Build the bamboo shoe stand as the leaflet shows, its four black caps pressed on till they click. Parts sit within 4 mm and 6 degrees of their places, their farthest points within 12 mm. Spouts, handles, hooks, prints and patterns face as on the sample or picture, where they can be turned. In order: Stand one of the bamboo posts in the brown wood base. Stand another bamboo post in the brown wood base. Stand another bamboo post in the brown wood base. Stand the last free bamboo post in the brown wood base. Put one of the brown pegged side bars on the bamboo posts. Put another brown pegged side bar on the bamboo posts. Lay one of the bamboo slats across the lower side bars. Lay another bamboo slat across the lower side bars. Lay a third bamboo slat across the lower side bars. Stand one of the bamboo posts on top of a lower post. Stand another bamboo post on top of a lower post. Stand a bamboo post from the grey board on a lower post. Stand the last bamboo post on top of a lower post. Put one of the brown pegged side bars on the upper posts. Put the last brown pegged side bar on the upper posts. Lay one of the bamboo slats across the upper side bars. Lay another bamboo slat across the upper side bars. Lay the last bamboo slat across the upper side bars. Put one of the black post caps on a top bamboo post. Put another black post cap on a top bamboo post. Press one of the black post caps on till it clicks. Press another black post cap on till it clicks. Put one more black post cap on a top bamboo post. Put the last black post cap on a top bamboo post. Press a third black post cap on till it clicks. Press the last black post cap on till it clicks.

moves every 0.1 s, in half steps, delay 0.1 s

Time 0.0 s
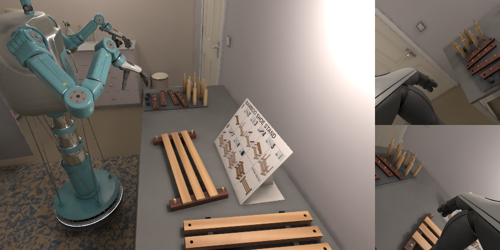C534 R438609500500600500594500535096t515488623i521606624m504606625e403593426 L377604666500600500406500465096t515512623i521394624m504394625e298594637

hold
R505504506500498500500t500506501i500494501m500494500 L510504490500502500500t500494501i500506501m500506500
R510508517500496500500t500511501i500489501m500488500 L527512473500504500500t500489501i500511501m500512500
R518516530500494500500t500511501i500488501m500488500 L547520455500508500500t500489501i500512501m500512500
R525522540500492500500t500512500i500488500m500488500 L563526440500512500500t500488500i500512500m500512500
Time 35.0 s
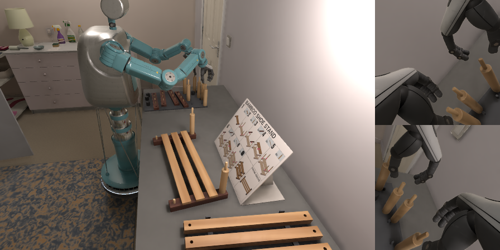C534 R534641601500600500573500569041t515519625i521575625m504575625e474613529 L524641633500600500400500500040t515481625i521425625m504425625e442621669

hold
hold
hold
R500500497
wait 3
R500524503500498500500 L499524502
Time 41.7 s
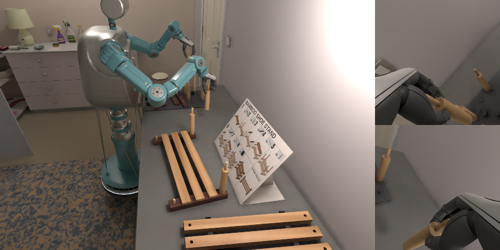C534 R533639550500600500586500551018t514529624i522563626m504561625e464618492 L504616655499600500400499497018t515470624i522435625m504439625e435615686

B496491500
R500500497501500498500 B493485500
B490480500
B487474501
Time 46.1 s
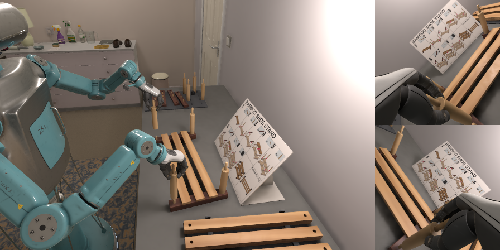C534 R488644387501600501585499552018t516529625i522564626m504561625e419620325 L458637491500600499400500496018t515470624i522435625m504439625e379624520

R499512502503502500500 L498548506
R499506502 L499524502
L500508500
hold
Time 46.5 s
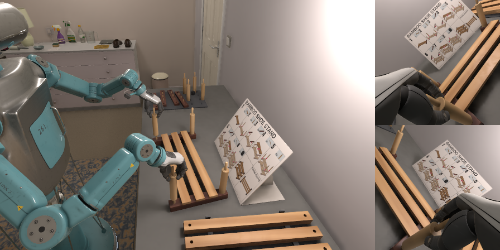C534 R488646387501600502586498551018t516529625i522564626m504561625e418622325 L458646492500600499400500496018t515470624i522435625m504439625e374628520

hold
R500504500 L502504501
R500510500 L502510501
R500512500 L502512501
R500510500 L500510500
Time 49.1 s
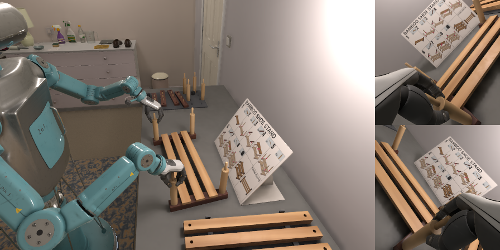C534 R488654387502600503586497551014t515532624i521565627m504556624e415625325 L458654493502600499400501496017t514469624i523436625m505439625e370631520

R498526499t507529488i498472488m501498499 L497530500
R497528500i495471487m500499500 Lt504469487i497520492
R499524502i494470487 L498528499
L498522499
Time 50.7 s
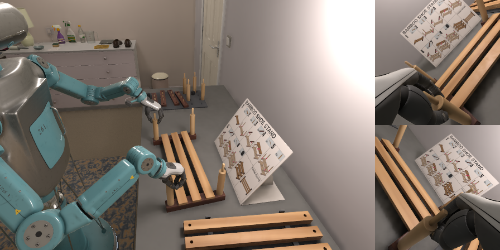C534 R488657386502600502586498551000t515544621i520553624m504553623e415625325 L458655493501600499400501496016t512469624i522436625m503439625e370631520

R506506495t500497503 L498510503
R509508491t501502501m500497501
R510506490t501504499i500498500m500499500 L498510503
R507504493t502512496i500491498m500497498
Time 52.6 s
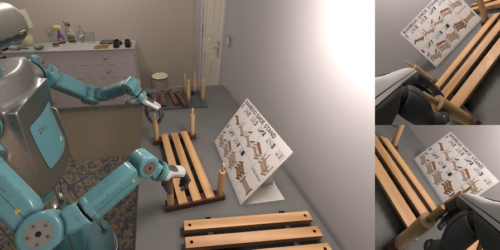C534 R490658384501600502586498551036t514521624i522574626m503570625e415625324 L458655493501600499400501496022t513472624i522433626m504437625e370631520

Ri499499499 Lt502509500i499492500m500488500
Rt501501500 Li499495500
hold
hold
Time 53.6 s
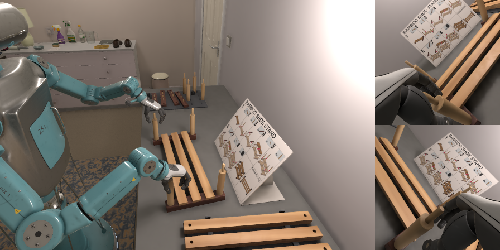C534 R490656384501600502586498551036t515522625i521572625m504572625e415625324 L458655493501600499400501496042t515482624i521425626m504425625e370631520

R479454519498500503500 L500466500
R472466524 L502444501
R471486526 L502428501
R480498518 L500432500
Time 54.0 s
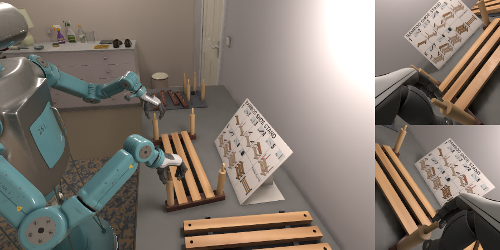C534 R485648388500600500586500551035t515522625i521572625m504572625e417623325 L458647493501600499400501496042t515482624i521425626m504425625e372629521

L500446500
R497502500 L500468500
hold
R500500500
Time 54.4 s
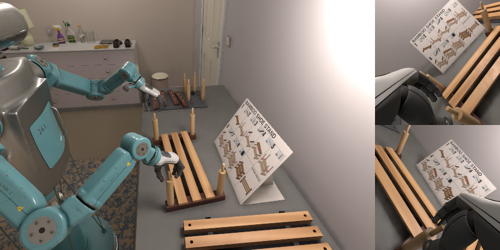C534 R483648389500600500586500551035t515522625i521572625m504572625e417623325 L458637493501600499400501496042t515482624i521425626m504425625e377625521

hold
Rt500502500i500499500m500499500
R501500498t500506500i500495500m500495500
R504500498498500499500
Rt500506500i500495500m500495500
Rt500506500i500495500m500495500
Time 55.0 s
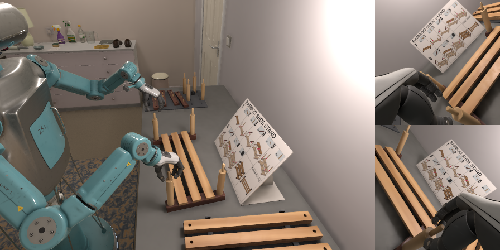C534 R484648389500600500586500551028t515526625i521568625m504569625e417623326 L458637493501600499400501496042t515482624i521425626m504425625e377625521

Rt500505500i500495500m500495500
Rt500505500i500495500m500495500
Rt500506500i500495500m500495500
Rt500506500i500495500m500495500
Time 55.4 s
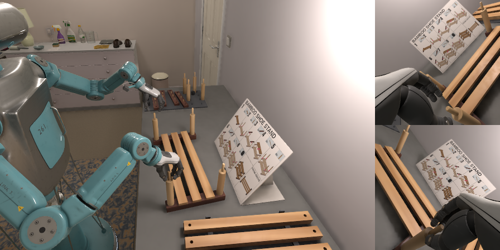C534 R484648389500600500586500551015t515533625i521562625m504562625e417623326 L458637493501600499400501496042t515482624i521425626m504425625e377625521

Rt500506500i500495500m500494500
Rt500501500i500494500m500494500
R501504498i500494500m500494500
R501508496t500499499i500499499m500494499
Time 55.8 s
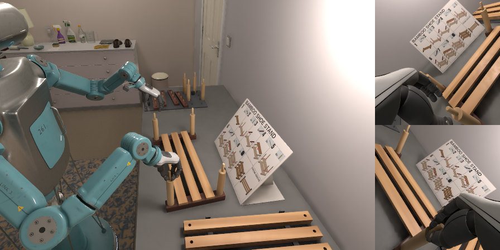C534 R484648389500600500586500551005t515537625i521557626m504556626e417623326 L458637493501600499400501496042t515482624i521425626m504425625e377625521

R499512492t500507498i500498499m500500499
R499514492t501512496i500497498m500501499
R499518492t501516495i499495498m501501499
R499522494i499493498m501498499
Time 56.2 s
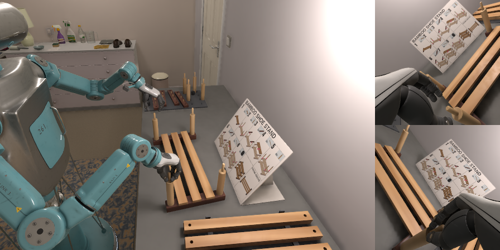C534 R484649388501600500586499551003t515537625i521555625m504554625e416623325 L458637493501600499400501496042t515482624i521425626m504425625e377625521

R498526496i499494498m501497499
R498530496
R498534496i499494498
R498538496t501511497i500496498m500498499
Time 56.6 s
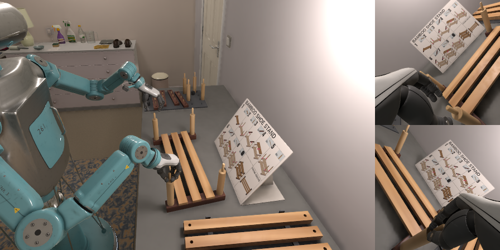C534 R484649388502600501586498551001t515538624i521554625m505555625e416624324 L458637493501600499400501496042t515482624i521425626m504425625e377625521

R498532496t501508498i500497499m500499499
R500522497
R500510497t501510497m500499500
R501502498t501511497i499497499
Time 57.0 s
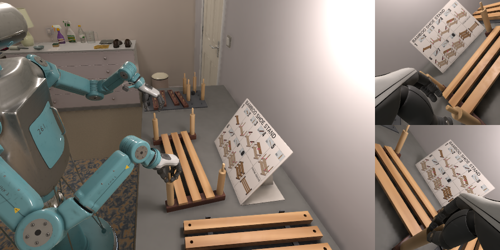C534 R484649388501600501586499551001t515537625i521553624m504554624e416624324 L458637493501600499400501496042t515482624i521425626m504425625e377625521

R501500498t501512496m500498499
Rt501512496i499495498m500497498
R500500500t501512496i499494498m500496498
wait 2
R499504502
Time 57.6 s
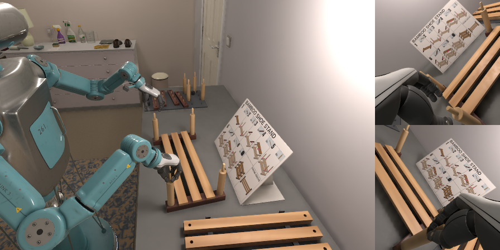C534 R484649388500600500586500551000t515539624i521554625m504555625e416623324 L458637493501600499400501496042t515482624i521425626m504425625e377625521

R496508502
R494512501
R494514498
R497510498
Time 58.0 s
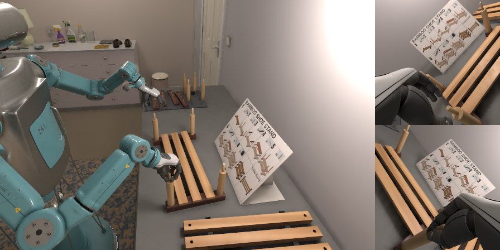C534 R483649388501600500586499551000t515539624i521554625m504555625e416624324 L458637493501600499400501496042t515482624i521425626m504425625e377625521

R498500499
R500498500
Rt500511496i500493497m501495498
hold
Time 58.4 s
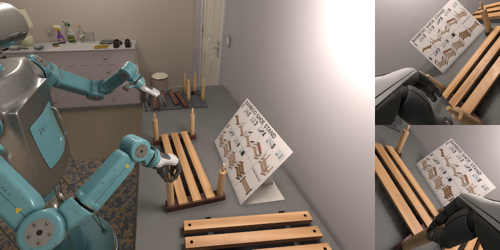C534 R483649388500600500586500551000t515540624i521554625m504555625e416623324 L458637493501600499400501496042t515482624i521425626m504425625e377625521

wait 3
R500498503
hold
hold
Rt499509497i499494498
Rt500504499i500498499m500498499
Rt500499500i500501500m500501500
Rt500499500
Rt500498500i500502500m500502500
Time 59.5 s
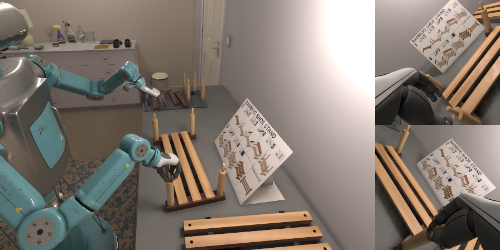C534 R483648388500600500586500551003t515538625i522554625m504557625e416623325 L458637493501600499400501496042t515482624i521425626m504425625e377625521

Rt500498500i500502500m500502500
Rt500496500i500504500m500504500
Rt500490500i500512500m500510500
Rt500486500i500517501m500514500
Rt500485500i500516501m500514500
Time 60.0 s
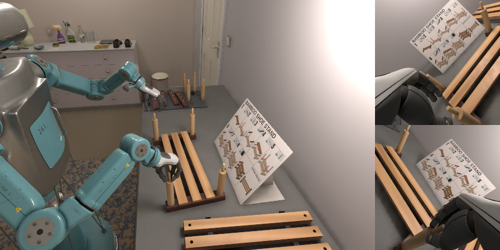C534 R483648388500600500586500551016t515532625i522562625m504564625e416623325 L458637493501600499400501496042t515482624i521425626m504425625e377625521

Rt500489500
hold
hold
hold
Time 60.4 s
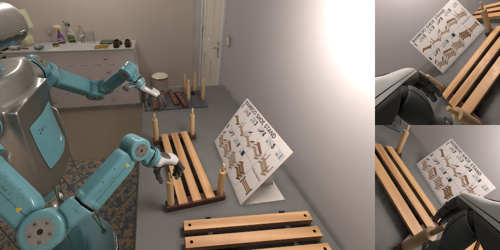C534 R483648388500600500586500551041t515519625i522575626m504575625e416623325 L458637493501600499400501496042t515482624i521425626m504425625e377625521

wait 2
R500498500
R500484500 L493500485
R500464500 L486500465500498500500
R500442500 L476504441500496500500
R499424502 L468510422502496501500
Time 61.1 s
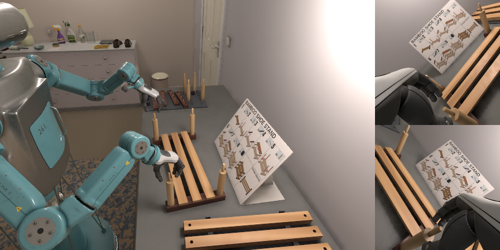C534 R483645388500600500586500551042t515518625i522575626m504575625e417622325 L457637490501600499400501496042t515482624i521425626m504425625e377625520

R492452519500504500500 L462516413502496501500
R483504540500510500500 L460522409500494500500
R478548554500514500500 L461532410499494502500
R477570555500514500500 L462538413499496502500
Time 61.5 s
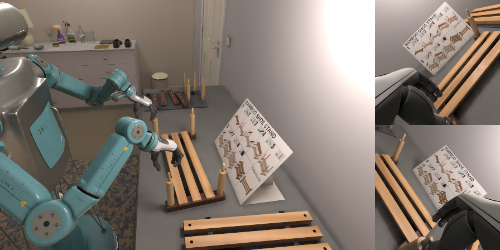C534 R481636392500600500587500548042t515518625i522575626m504575625e421620328 L449640472501600499400501492042t515482624i521425626m504425625e379631512

R477578552500514500500 L463540414502496501500
R477580552500514500500 L463542414502494501500
R478578551500512500500 L465542415
R480574548500512500500 L466540421500496500500
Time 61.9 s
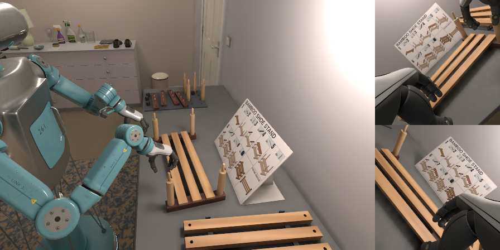C534 R476652404500600500592500539042t515518625i522575626m504575625e417628336 L441649453500600500401500488042t515482624i521425626m504425625e379638501

R483560540500510500500 L471534434500496500500
R488542531501508498500 L478526452
R493524517 L488514472e501504486
R498510506 L495506489
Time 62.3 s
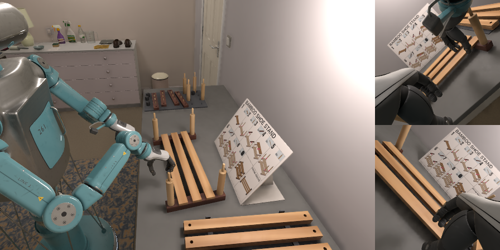C534 R473665412500600500595500532042t515518625i522575626m504575625e413634343 L435656439500600500401500486042t515482624i521425626m504425625e377642491

hold
hold
hold
hold
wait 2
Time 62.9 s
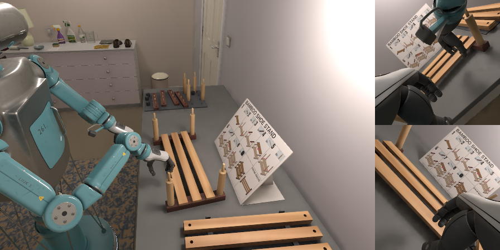C534 R473666413500600500595500531042t515518625i522575626m504575625e413635344 L434657438500600500401500486042t515482624i521425626m504425625e378642491

R500502497
hold
R500500500
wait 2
B501504500
B503510500
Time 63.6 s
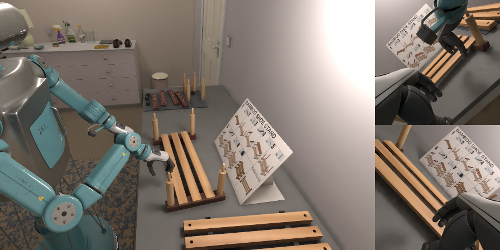C534 R473666413500600500595500531042t515518625i522575626m504575625e413635344 L434657438500600500401500486042t515482624i521425626m504425625e378642491

B504516500
L500500503 B506521500
B507526500
B509532499
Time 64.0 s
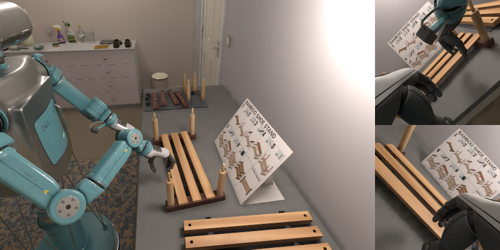C534 R473666419500600500595500531042t515518625i522575626m504575625e413635350 L435657444500600500401500486042t515482624i521425626m504425625e378642498

B510538499
B511542500
B512546500
B514550499
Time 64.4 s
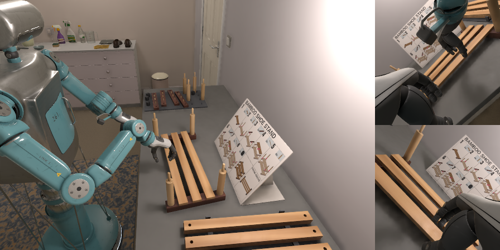C534 R474666436500600500595500531042t515518625i522575626m504575625e414635367 L436657461500600500401500486042t515482624i521425626m504425625e379642514

B515555499
B516558499
B516561500
B517563500
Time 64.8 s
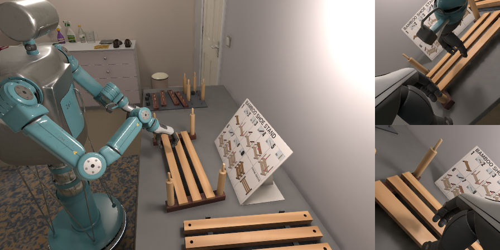C534 R476666461500600500595500531042t515518625i522575626m504575625e416635391 L438657486500600500401500486042t515482624i521425626m504425625e381642539

B518565499
B518567499
B518569499
B519569499
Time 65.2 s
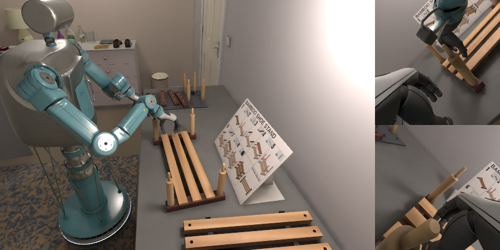C534 R478666490500600500595500531042t515518625i522575626m504575625e418635421 L440657515500600500401500486042t515482624i521425626m504425625e383642569

B519569499
B519569499
B518568499
B518567500
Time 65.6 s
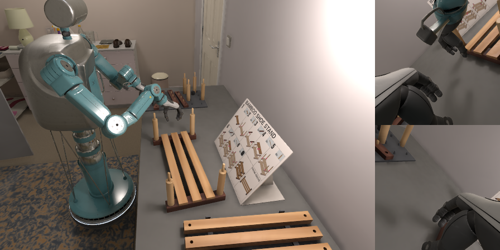C534 R481666522500600500595500531042t515518625i522575626m504575625e420635453 L443657547500600500401500487042t515482624i521425626m504425625e386642601

B518565500
B517563499
B516560499
B515557499
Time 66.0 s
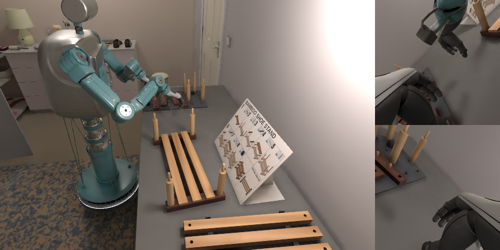C534 R483666552500600500595500530042t515518625i522575626m504575625e422635483 L445657577500600500401500487042t515482624i521425626m504425625e389642631

B514553500
B513549500
B513545499
B511540499
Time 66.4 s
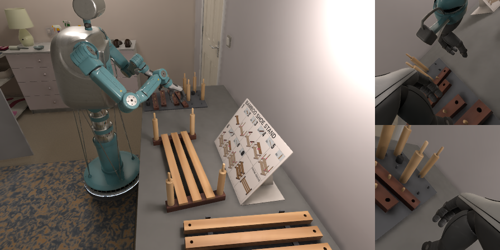C534 R485666577500600500595500530042t515518625i522575626m504575625e424635508 L447657602500600500401500487042t515482624i521425626m504425625e390642656

B510535500
B508531500
B507525500
B505519500
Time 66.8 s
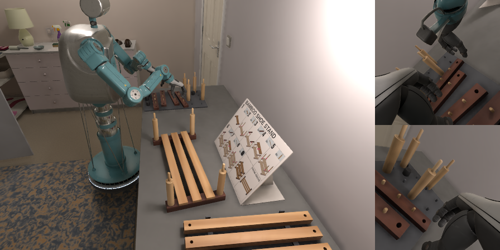C534 R486666595500600500595500530042t515518625i522575626m504575625e426635527 L448657620500600500401500487042t515482624i521425626m504425625e392642675

B504514500
B502508499
hold
hold
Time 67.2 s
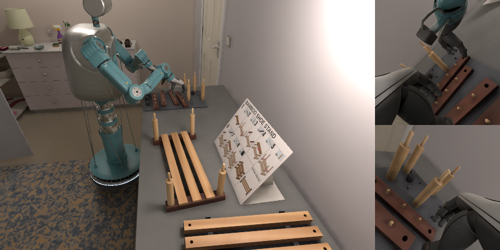C534 R487666600500600500595500530042t515518625i522575626m504575625e426635531 L449657626500600500401500487042t515482624i521425626m504425625e393642679

hold
hold
hold
hold
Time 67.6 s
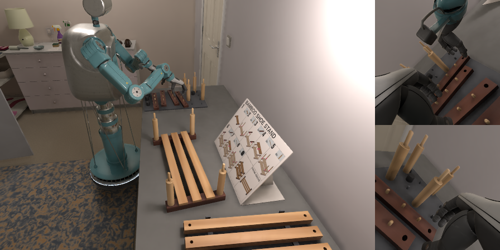C534 R487666600500600500595500530042t515518625i522575626m504575625e426635531 L449657625500600500401500487042t515482624i521425626m504425625e393642679

L507520500t501501500m500499500
L516542502
L523560502500498500500
L526568502
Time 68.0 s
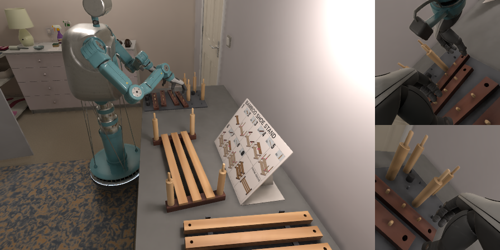C534 R487666600500600500595500530042t515518625i522575626m504575625e426635531 L450661625500600500401500487043t515482624i521425626m504424625e391643680

L523560502
L518544503
L509524501
hold
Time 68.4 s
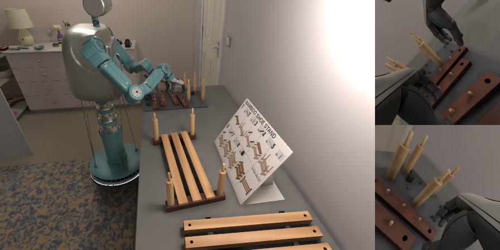C534 R487666600500600500595500530042t515518625i522575626m504575625e426635531 L455673626500600500401500486043t515482624i521425626m504424625e389644680

hold
hold
hold
L502516501500498500500
L502532501
